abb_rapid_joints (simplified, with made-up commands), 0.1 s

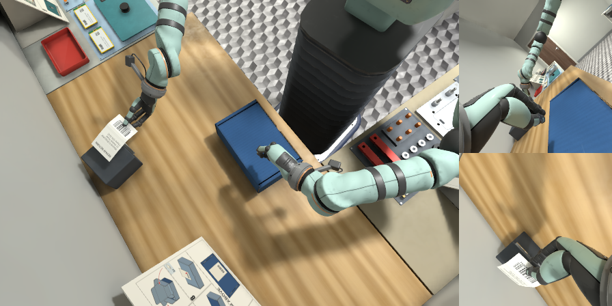R joints 65 46 -74 66 48 -41 -109, 713 -274 131, 100 1 -7, -7 0 -100, 0, tips 13 34 103, 18 40 105, 4 42 105. L joints 53 39 -47 72 143 -66 -59, 524 64 145, 2 -50 -87, -3 87 -50, 0, tips 12 -34 104, 19 -41 105, 3 -41 105. Torso joints 311. Base. Camera 730 185 841, -20 -26 -95, -69 72 -5
T_ROB_R: MoveAbsJ [65.2,46.0,-73.8,65.5,48.4,-41.2,-109.4], v10, fine, tool0;
T_ROB_R: g_MoveTo 0.0;
T_ROB_R: Set_thumb [12.6,33.8,103.2];
T_ROB_R: Set_index [17.7,40.1,104.6];
T_ROB_R: Set_middle [4.1,41.5,104.5];
T_ROB_L: MoveAbsJ [52.6,39.1,-47.2,71.7,142.5,-66.1,-58.7], v10, fine, tool0;
T_ROB_L: g_MoveTo 0.0;
T_ROB_L: Set_thumb [11.7,-34.0,104.3];
T_ROB_L: Set_index [18.5,-41.0,105.2];
T_ROB_L: Set_middle [3.3,-40.8,105.0];
Set_torso [310.6];
Set_base [0.0,0.0,0.0];

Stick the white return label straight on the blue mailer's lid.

T_ROB_R: Set_thumb [17.9,63.2,86.4];
T_ROB_R: Set_index [15.3,20.1,92.4];
T_ROB_R: Set_middle [4.1,29.5,96.5];
T_ROB_L: Set_thumb [12.6,-37.5,103.3];
T_ROB_L: Set_index [18.5,-41.3,104.9];
T_ROB_L: Set_middle [4.3,-40.8,105.0];
